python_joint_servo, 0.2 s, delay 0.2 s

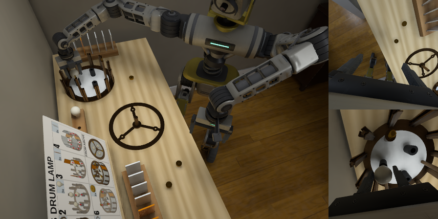R joints 93 104 -110 72 -85 73 -82, 221 -680 90, 1 1 -100, -76 65 0, 53. L joints 133 8 -135 93 -42 61 -126, 441 49 246, 0 0 -100, 0 -100 0, 110. Torso joints 456. Base. Camera 886 0 969, -56 -15 -81, -31 95 4
right.servo_j([1.624, 1.812, -1.929, 1.254, -1.477, 1.274, -1.429])
right.gripper.move(0.053)
left.servo_j([2.316, 0.144, -2.351, 1.621, -0.739, 1.068, -2.199])
left.gripper.move(0.110)
torso.move(0.456)
base.move(0.000, 0.000, 0.000)

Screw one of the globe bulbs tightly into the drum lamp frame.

right.servo_j([1.648, 1.812, -1.943, 1.253, -1.485, 1.282, -1.795])
right.gripper.move(0.013)
